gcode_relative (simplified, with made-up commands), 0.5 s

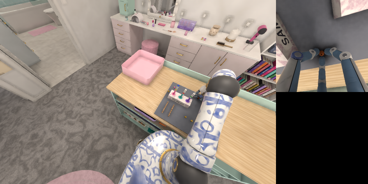R 631 -27 27, 1 -1 -100, 72 70 0, 17, tips 0 -17 146, 14 8 146, -14 8 146. Base. Camera 0 190 716, 47 31 -83, 55 -83 0

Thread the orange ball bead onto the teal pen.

G91 G1 X0.0 Y0.0 Z0.0 A0.0 B0.0 C0.0 S10.3
M100 (thumb) 0.0 -0.1 0.4
M100 (index) -1.2 -1.2 -0.6
M100 (middle) 1.3 -1.3 -0.6
